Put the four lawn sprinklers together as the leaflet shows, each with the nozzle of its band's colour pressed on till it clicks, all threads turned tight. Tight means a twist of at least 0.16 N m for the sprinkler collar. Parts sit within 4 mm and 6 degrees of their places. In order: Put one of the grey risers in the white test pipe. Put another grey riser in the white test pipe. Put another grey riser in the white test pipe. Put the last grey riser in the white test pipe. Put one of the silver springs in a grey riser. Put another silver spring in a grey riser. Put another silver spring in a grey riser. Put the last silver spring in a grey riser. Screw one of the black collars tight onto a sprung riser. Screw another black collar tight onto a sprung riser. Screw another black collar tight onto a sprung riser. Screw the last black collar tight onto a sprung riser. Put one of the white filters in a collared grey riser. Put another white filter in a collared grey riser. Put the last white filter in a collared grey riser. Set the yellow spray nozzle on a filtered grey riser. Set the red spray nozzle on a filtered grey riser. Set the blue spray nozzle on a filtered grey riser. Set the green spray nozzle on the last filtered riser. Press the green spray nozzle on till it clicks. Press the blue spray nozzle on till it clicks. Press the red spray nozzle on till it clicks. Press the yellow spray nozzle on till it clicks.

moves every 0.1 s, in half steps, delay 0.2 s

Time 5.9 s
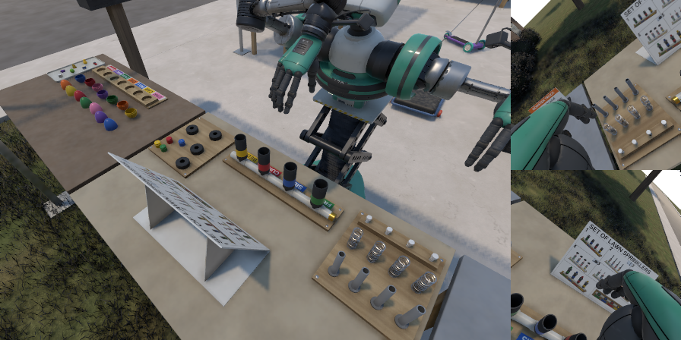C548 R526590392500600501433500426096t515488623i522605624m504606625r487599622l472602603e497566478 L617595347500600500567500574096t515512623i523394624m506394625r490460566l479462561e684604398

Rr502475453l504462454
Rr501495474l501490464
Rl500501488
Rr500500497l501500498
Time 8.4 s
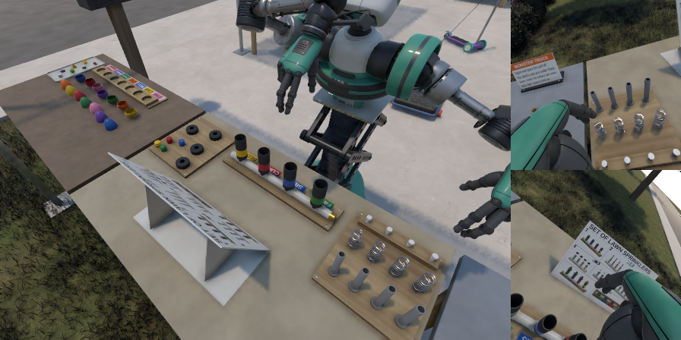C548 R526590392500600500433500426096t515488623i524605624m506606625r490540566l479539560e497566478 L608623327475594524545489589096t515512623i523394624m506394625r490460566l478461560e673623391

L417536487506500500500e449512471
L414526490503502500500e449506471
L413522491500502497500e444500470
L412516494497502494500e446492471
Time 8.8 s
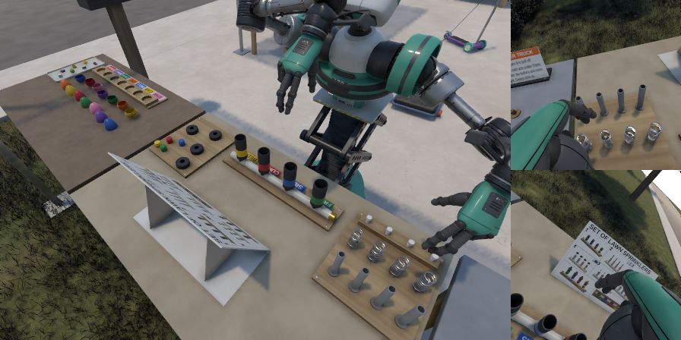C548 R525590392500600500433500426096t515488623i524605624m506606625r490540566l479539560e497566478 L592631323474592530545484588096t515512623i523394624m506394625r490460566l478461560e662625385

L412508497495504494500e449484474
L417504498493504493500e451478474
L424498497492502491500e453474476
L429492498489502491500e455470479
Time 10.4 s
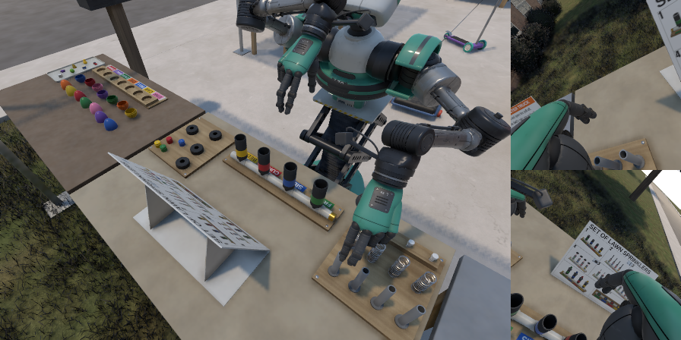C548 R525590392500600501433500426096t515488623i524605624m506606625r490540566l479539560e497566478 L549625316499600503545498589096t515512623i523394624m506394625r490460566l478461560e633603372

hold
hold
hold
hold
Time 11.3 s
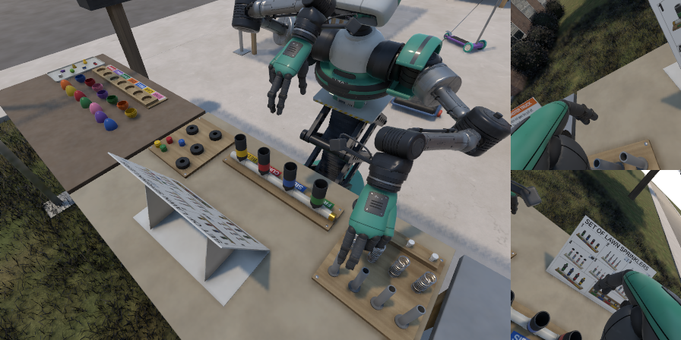C548 R516594397500600500431500427089t515494624i524595626m506600625r490540566l479539560e490569485 L548632315501600500544499590089t515506624i524405626m506400625r490460566l478461560e634606372

R406542552500506500500t500505500i500497500m500495500 L501532501t500489500i500511500m500512500
R406542552501504501500t500502500i500499500m501500500 Lt500487500i500512500m500512500
R406544552501504501500t500506500i500496500m500499500r500501499l500500498 L500504500t500487500i500511500m500512500
R405544550501506501500t500501500i500499500m500498500r500501500l500500499 Lt500489500i500506500m500512500
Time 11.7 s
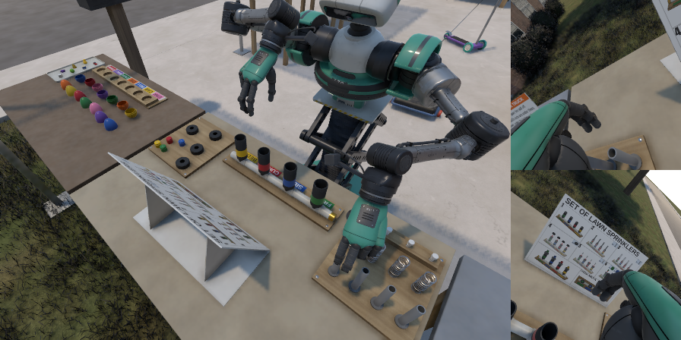C548 R496603407500600500429500430071t515504624i524590626m506591625r490540566l479539560e480577500 L548640315501600500544499590058t515491624i524419626m506416625r490460566l478461560e635609373

R405544550500506500500t500503500 Lt500492500i500505500m500505500
R405542550500506500500t500498500r500500501l501500501 Lt500498500i500504500m500505500
R406544552500506500500 Lt500497500
R406546549501506501500 Ll500500499
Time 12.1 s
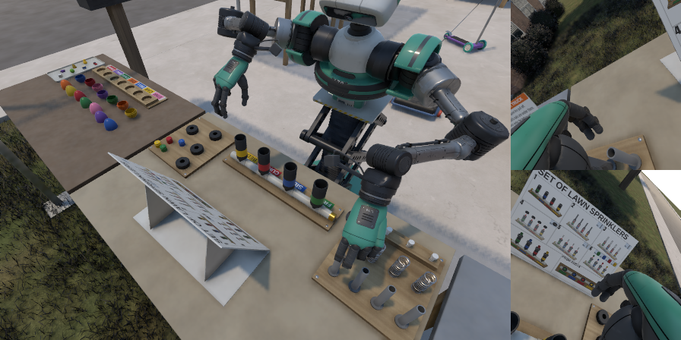C548 R477613417500600500426500433066t515507624i524588626m506589625r490541566l478539559e475585515 L548640315501600500544499590038t515480624i524427626m506426625r490460566l478461560e635609373

R405546548501504501500 Lt500495499i500503499m500503499r500500497l501500497
R404546543501504501500e500522547 Lt500499500i500501500m500501500r500501500l501500500
R402548536500506500500e502518537 Li500499500r500500501e501494499
R401550529500506500500e501520524 Ll500500501
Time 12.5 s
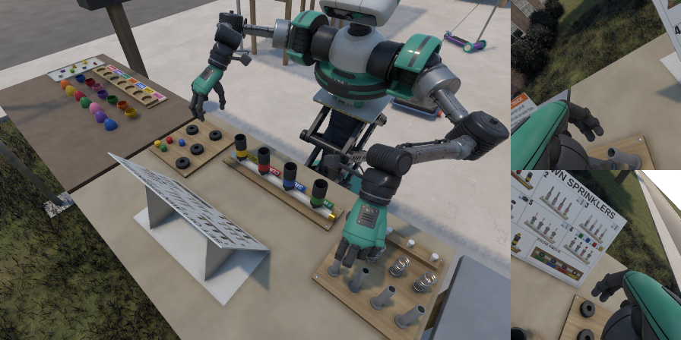C548 R457622427500600501424501435068t515506624i524588626m506589625r490540566l479539560e474591526 L548640315501600500544499590032t515476624i524430625m506429625r490460564l479461558e635609373

R399552523499506501500e500518511 Li500499500
R399552520500506503500
R399552520500506503500
R402556521500506500500
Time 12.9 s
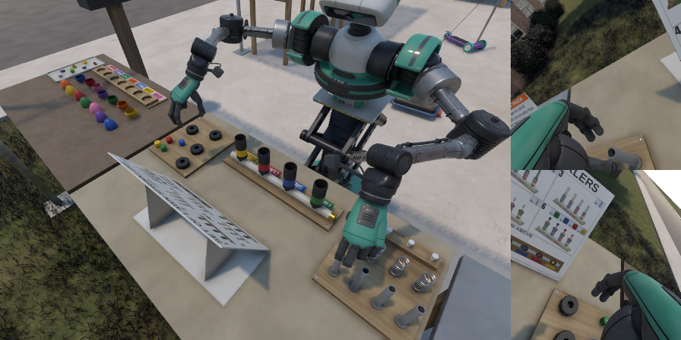C548 R436633432500600501421501438068t515506624i524588626m506589625r490540566l479539560e474594529 L548640315501600500544500590034t515478624i524428625m506429625r490460566l479461559e635608373

R403556519500506500500
R409552517
R419544513500504503500
R442532511 L501498501
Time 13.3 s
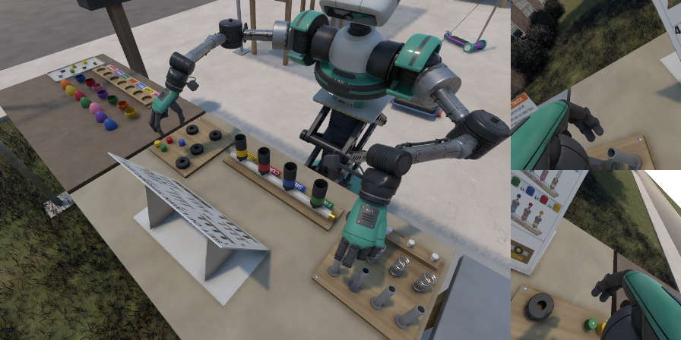C548 R416644436500600502419501441068t515506624i524588626m506589625r490540566l479539560e473599525 L548640315501600500544499590034t515478624i524428625m506429625r490460566l479461559e635608373

R464520506
R483508502499502501500
hold
hold
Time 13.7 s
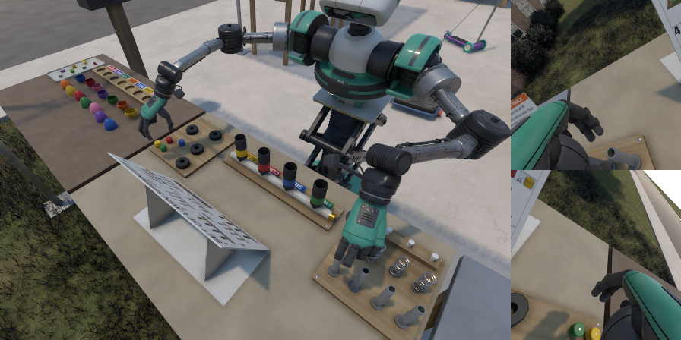C548 R407650437499600502418501443068t515506624i524588626m506589625r490540566l479539560e473601522 L548640315501600500544499590034t515478624i524428625m506429625r490460566l479461559e635608373

L500500500
hold
hold
L497518503t500495500i500505500m500505500
L496538504500502500500
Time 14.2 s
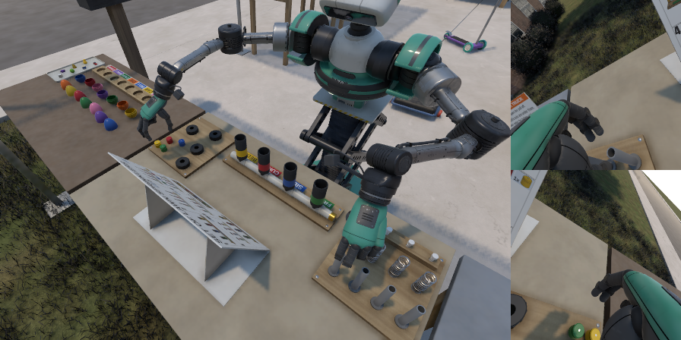C548 R407650437499600501418500443068t515506624i524588626m506589625r490540566l479539560e473601522 L548640315501600500544499590034t515478624i524428625m506429625r490460566l479461559e635608373

L498550504t500495500i500505500m500505500
L501544501t500495500i500505500m500505500
L503528500t500496500i500505500m500505500
L500510500t500496500i500505500m500505500
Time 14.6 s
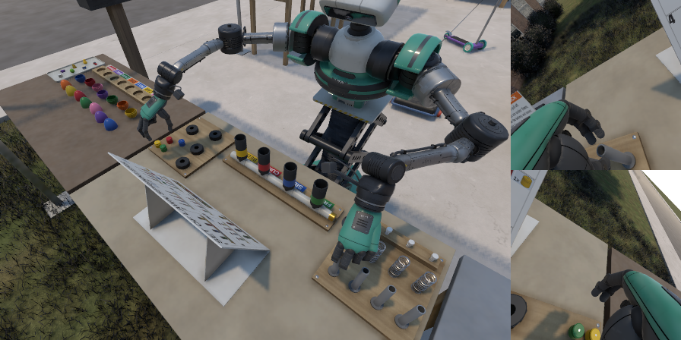C548 R407650437499600501418500443068t515506624i524588626m506589625r490540566l479539560e473601522 L548649316501600500545499589022t515472624i524434625m506435625r490460566l479461559e636611373

Lt500496500i500505500m500505500
Lt500496500i500505500m500505500
Lt500498500i500506500m500503500
Lt499500500i500506500m500500499
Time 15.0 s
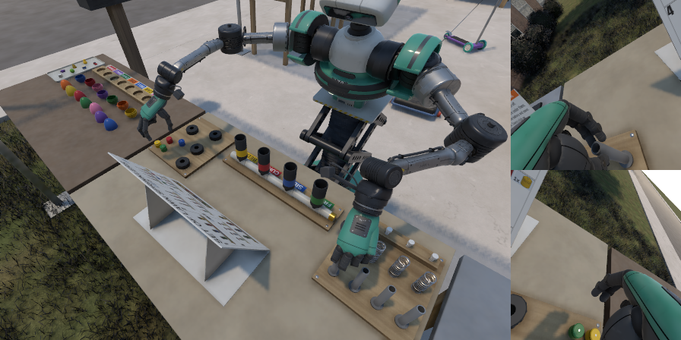C548 R407650437499600501418500443068t515506624i524588626m506589625r490540566l479539560e473601522 L547650316501600500545499589012t515468625i524441626m506440626r490460566l479461559e636611373

L500496500t500496499i500501499m500502499
L500480500t500493498i499501499m500503499r500500498l500500498
L500458500i499500499r500500497
L501438501i499502499m500504498l501500497
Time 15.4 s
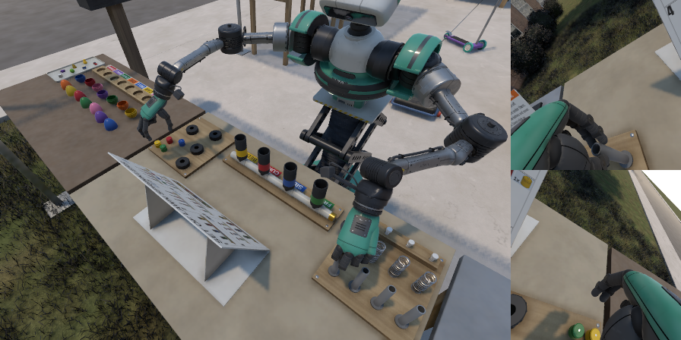C548 R407650437499600501418500443068t515506624i524588626m506589625r490540566l479539560e473601522 L548649316501600500545499589011t515468625i524443626m506441626r490460566l479461559e636611373

L503430506m500504498r500500497l501499498
L507432529500506500500
L514436556501512501500
L524444579501516499500
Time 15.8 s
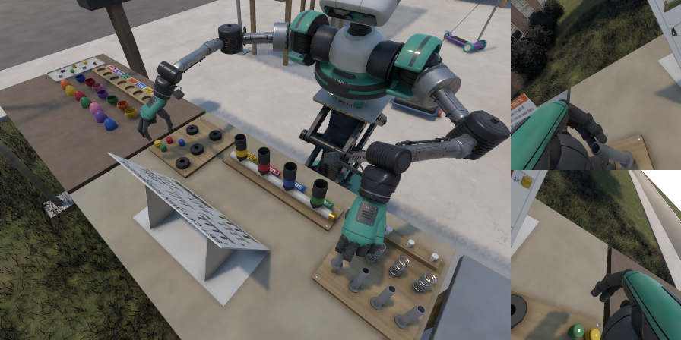C548 R407650437499600501418500443068t515506624i524588626m506589625r490540566l479539560e473601522 L548636318501600500546500589011t515467624i524442625m506441625r490460562l479460556e636607373

L525446591501518499500m500504499r500499499l500500499e546480506
L511448597500520500500t501494499
L494448596501522501500r500499498l500500499
L470448591503522500500
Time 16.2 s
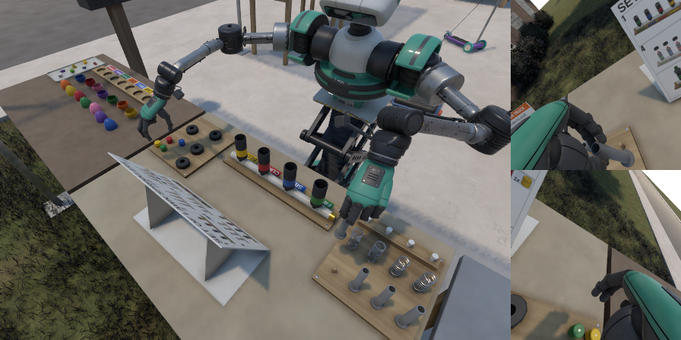C548 R407650437499600501418500443068t515506624i524588626m506589625r490540566l479539560e473601522 L552624335500600500557500582011t515467625i524442625m506441626r490459561l479460555e644604374

L452450583501520499500t500493498l500500499
L438460583501520499500
L432470583501520499500e439484494
L428482584501520501500e436486496
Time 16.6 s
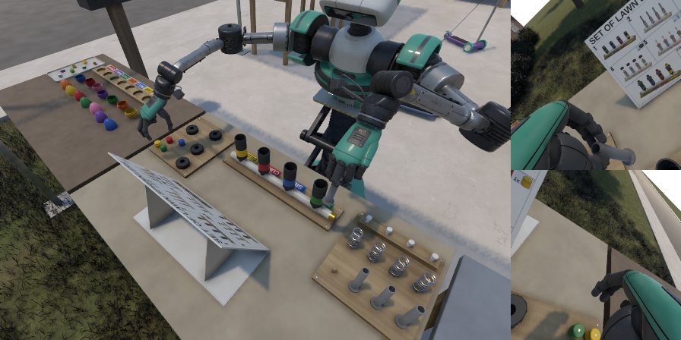C548 R407650437499600501418500443068t515506624i524588626m506589625r490540566l479539560e473601522 L543615353501600500568499573010t516467625i524442625m506441626r490459560l478460554e637601373

L428492584501520501500t499495498r500500501e436490499
L428498584500520500500
L428498584500520500500
L429500585501520501500
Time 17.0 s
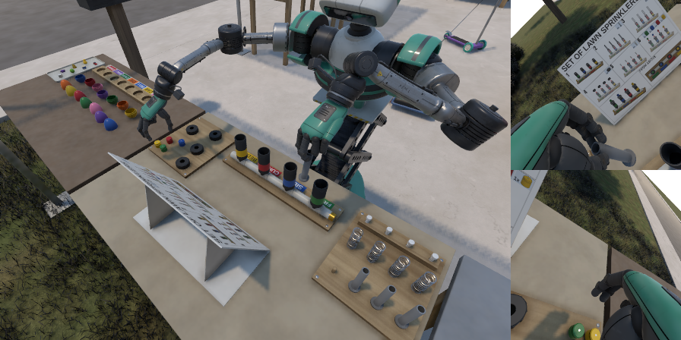C548 R407650437499600501418500443068t515506624i524588626m506589625r490540566l479539560e473601522 L528612370501600501578499563011t515467624i524442625m506441626r490459560l478460554e624599372

L429500585501520501500
L429498582500520500500
L428498584500520500500e427488524
L428500584501520501500e430486527
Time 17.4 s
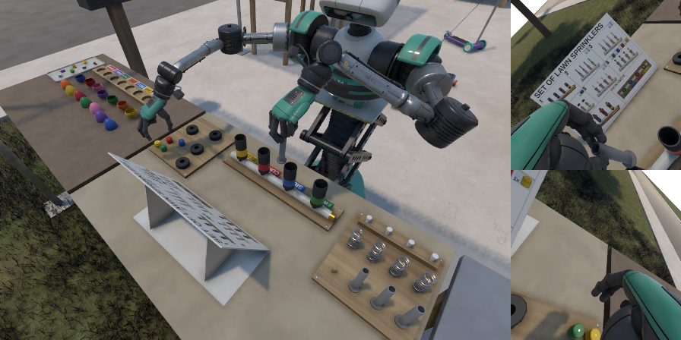C548 R407650437499600501418500443068t515506624i524588626m506589625r490540566l479539560e473601522 L513612387501600501586499551011t515467624i524442625m506441626r490459561l478460554e608598375

L429502585500518503500
L431506584501518501500
L429506582501520501500
L435506577500518503500
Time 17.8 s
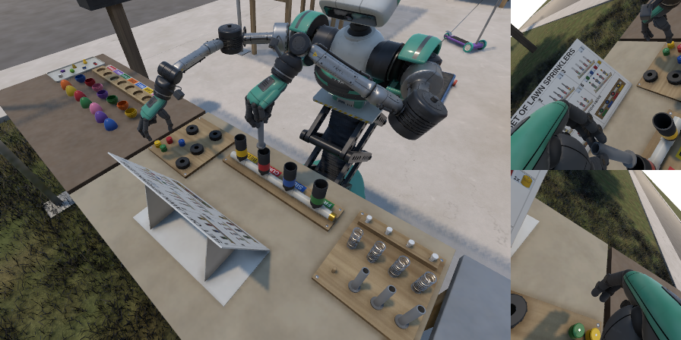C548 R407650437499600501418500443068t515506624i524588626m506589625r490540566l479539560e473601522 L497613404501600501592499539011t515467624i524442625m506441626r490459561l478460554e593596381

L442506567499516501500
L460504548499512501500
L476504530
L490502512501502501500
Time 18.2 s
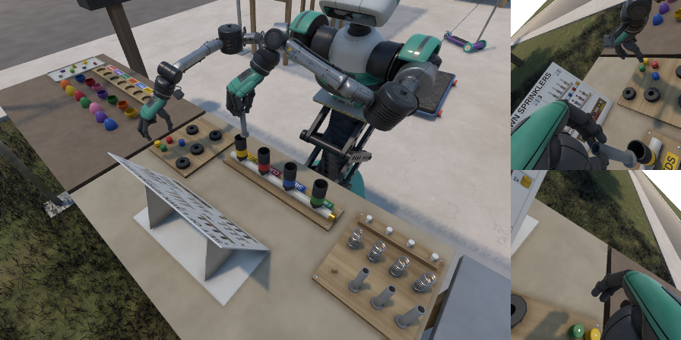C548 R407650437499600501418500443068t515506624i524588626m506589625r490540566l479539560e473601522 L485614418501600501596499528011t515467624i524442625m506441626r490459561l478460554e581596389

hold
L500498500
hold
hold
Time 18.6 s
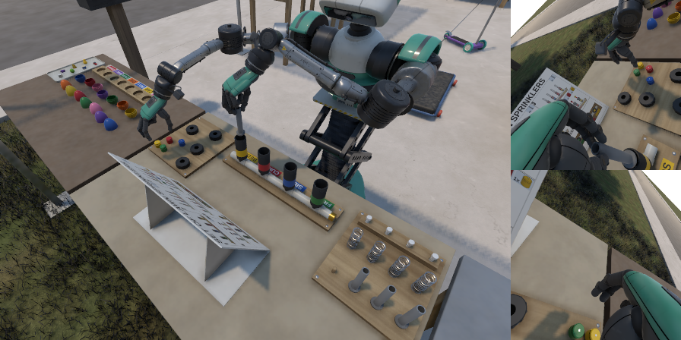C548 R407650437499600501418500443068t515506624i524588626m506589625r490540566l479539560e473601522 L484615420501600501596499527011t515467624i524442625m506441626r490459561l478460554e580596391

hold
L498502504490502501500e501488501
L497506508483502502500
L498506510487502501500
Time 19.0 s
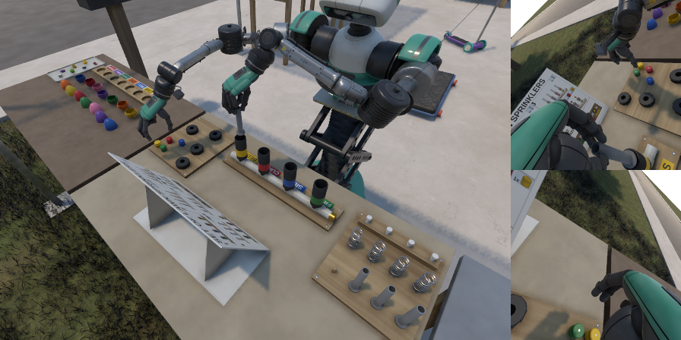C548 R407650437499600501418500443068t515506624i524588626m506589625r490540566l479539560e473601522 L484615420500600499596500526011t515467624i524442625m506441626r490459561l478460554e580595391

L500508506
L500518500
L500532500
L500548500
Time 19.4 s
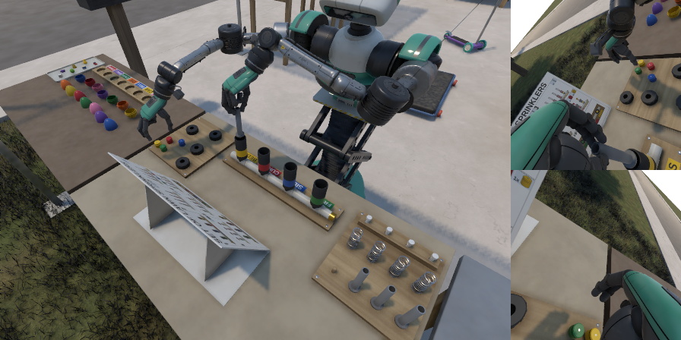C548 R407650437499600501418500443068t515506624i524588626m506589625r490540566l479539560e473601522 L483617421500600493597502525011t515467624i524442625m506441626r490459561l478460554e579595391

L501560501
L501572501
L503578500t500494499m500505498r500500499
L501568499
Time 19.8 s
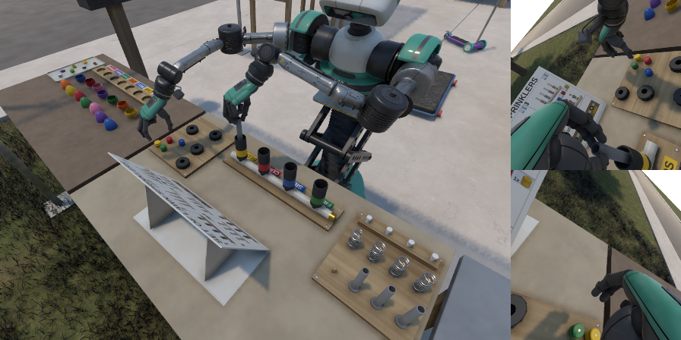C548 R407650437499600501418500443068t515506624i524588626m506589625r490540566l479539560e473601522 L483629421500600493597502526011t515467624i524442625m506441626r490459561l478460554e580601390

L500550500e504518496
L500526500
hold
hold
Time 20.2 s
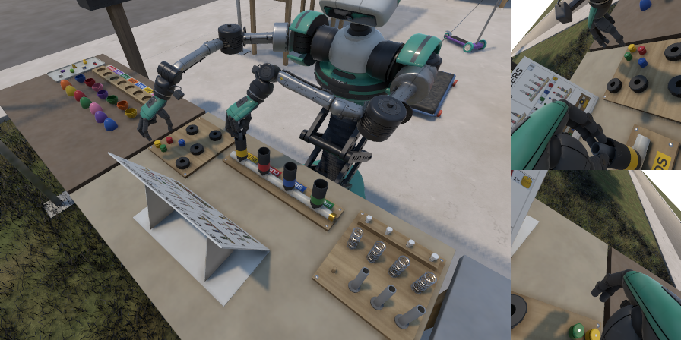C548 R407650437499600501418500443068t515506624i524588626m506589625r490540566l479539560e473601522 L483640421500600494597502526011t515468625i524442625m506441626r490459560l478460554e581606389

hold
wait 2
L500498500t500497499i500501500m500502499
L501496501t500500499i500501500m500501500
Lt500501500i500499500m500499500
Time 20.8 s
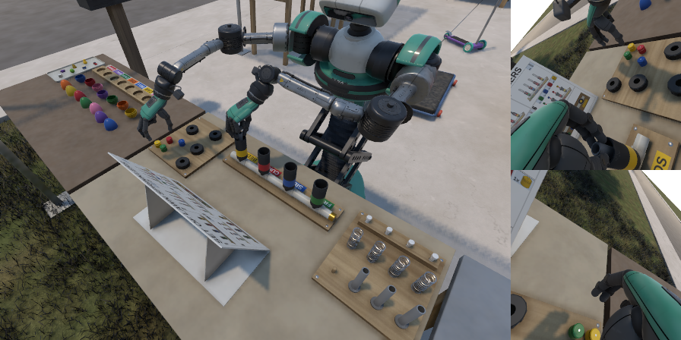C548 R407650437499600501418500443068t515506624i524588626m506589625r490540566l479539560e473601522 L483640421500600494597502526011t515468625i524442625m506441626r490459560l478460554e581606389

L500494500t500502500i500498500m500498500
L500484500t500502500i500497500m500497500
L500470500t500503500i500497500m500497500
L501454501t500507500i500491500m500491500r500500502l500500502
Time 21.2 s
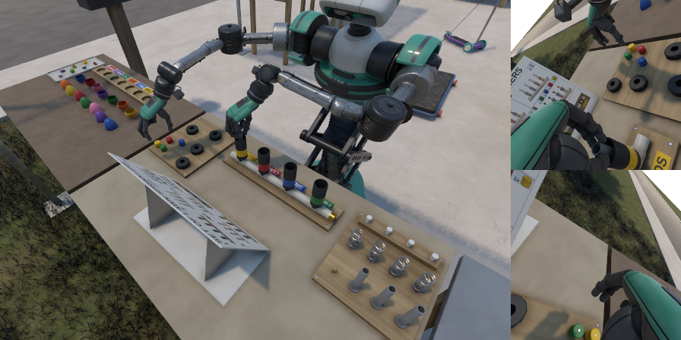C548 R407650437499600501418500443068t515506624i524588626m506589625r490540566l479539560e473601522 L483639421500600494597502526015t515470624i524440625m506439626r490459560l478460554e581605389

L504448496t500508500i500489500m500490499r500500503l500500503
L524458473500494500500t500505500r500499503
L547474445500486500500r500500502
L566488425500480500500m500499500r500500502l500500502e564498454
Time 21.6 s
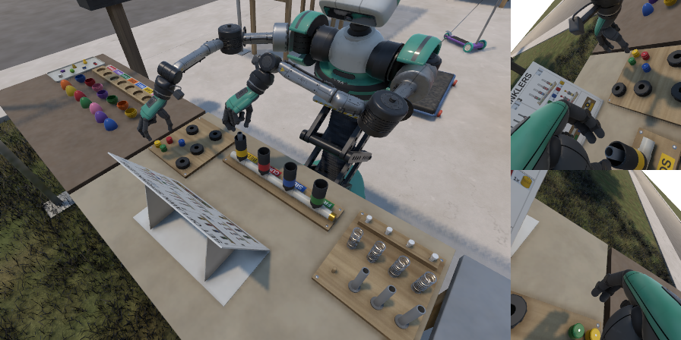C548 R407650437499600501418500443068t515506624i524588626m506589625r490540566l479539560e473601522 L485630419500600493596502527033t515477624i524430625m506429625r490459563l478460557e582602388

L574498415501478501500e575502452
L577504412503478500500r500500502e581506455
L577508412501478499500r500501501e582510462
L575506414501478499500r500501501l501501501e582508468
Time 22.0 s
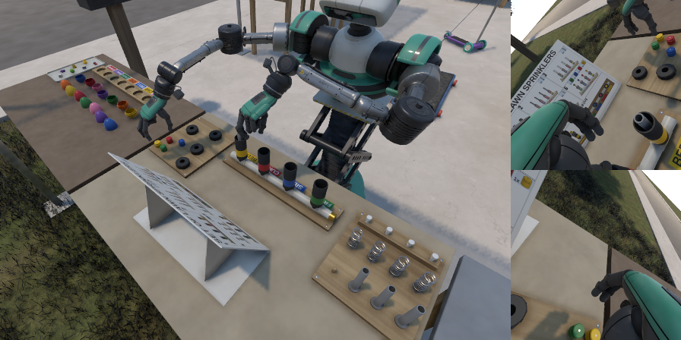C548 R407650437499600501418500443068t515506624i524588626m506589625r490540566l479539560e473601522 L499629402500600494591503541034t515478624i524429625m506428625r490459565l478460558e597602379

L574506412501478499500r500501501e580508475
L575508411503478500500e584508479
L577508412501478501500
L575510413501478499500
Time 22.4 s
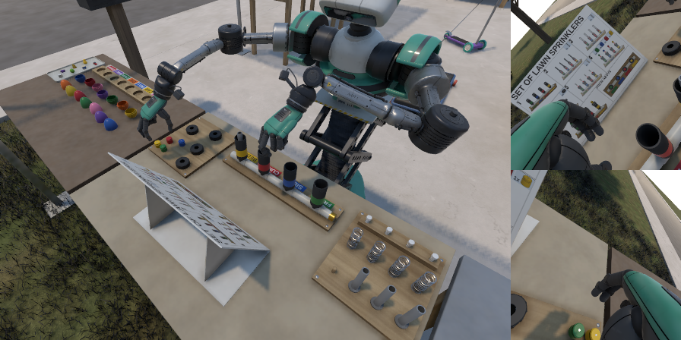C548 R407649437499600501418500443068t515506624i524588626m506589625r490540566l479539560e473601522 L515630384500600496584502555034t515478624i524429625m506428625r490460566l479461559e615604373

L575508413501478499500
L574510412501478499500
L575510411500478500500
L575508414500478500500e572496507
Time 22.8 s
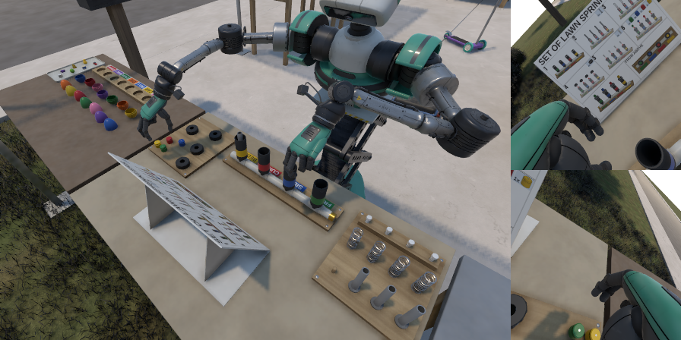C548 R407650437499600501418500443068t515506624i524588626m506589625r490540566l479539560e473601522 L531632366501600497574501567034t515478624i524429625m506428625r490460566l479461559e631606372

L575508413501478501500e569492510
L575508413503478500500
L572512411503478500500
L554512403500478500500
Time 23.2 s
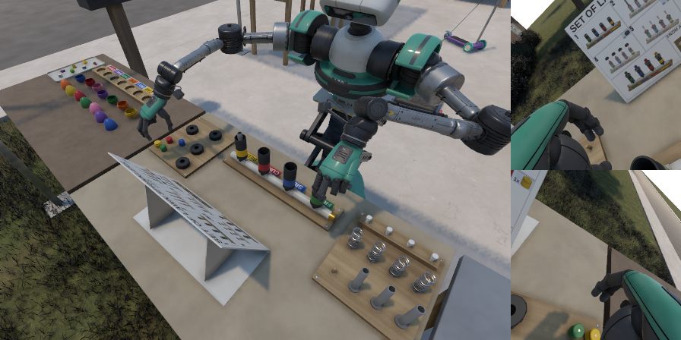C548 R407650437499600501418500443068t515506624i524588626m506589625r490540566l479539560e473601522 L547634349501600498562501578034t515478624i524429625m506428625r490460566l479461559e646605374

L535516394500478500500
L521518388500478500500
L515520387500478500500
L512518396500480500500
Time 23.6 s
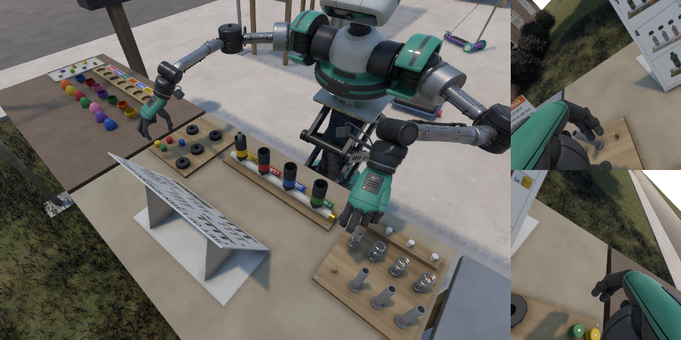C548 R407650437499600501418500443068t515506624i524588626m506589625r490540566l479539560e473601522 L556638327501600500549500587034t515478624i524429625m506428625r490460566l479461559e648606375

L512516407500482500500e466498493
L510512431499486501500
L506506456499490501500
L501502480
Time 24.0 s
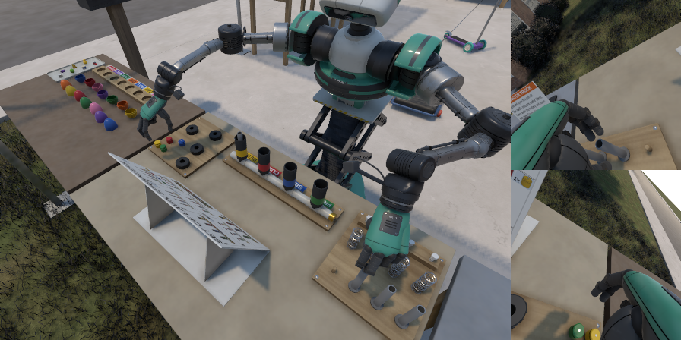C548 R407650437499600501418500443068t515506624i524588626m506589625r490540566l479539560e473601522 L559641308501600501538499593034t515478624i524429625m506428625r490460566l479461559e641607373

hold
L499498501
hold
hold
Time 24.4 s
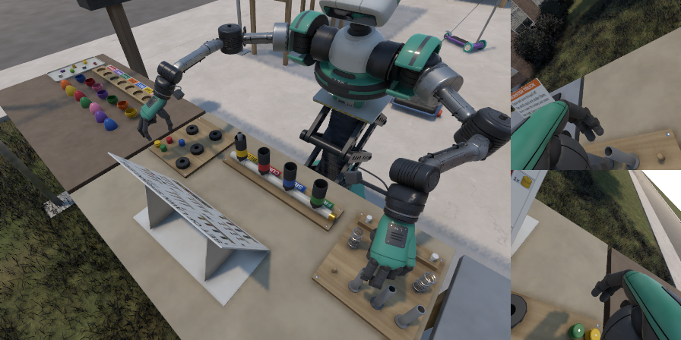C548 R407650437499600501418500443068t515506624i524588626m506589625r490540566l479539560e473601522 L559642306500600501536499593034t515478624i524429625m506428625r490460566l479461559e640607373

hold
L500516500t500495500i500505500m500505500
L500532500
L500542500t500495500i500505500m500505500
L500540500t500495500i500506500m500505500
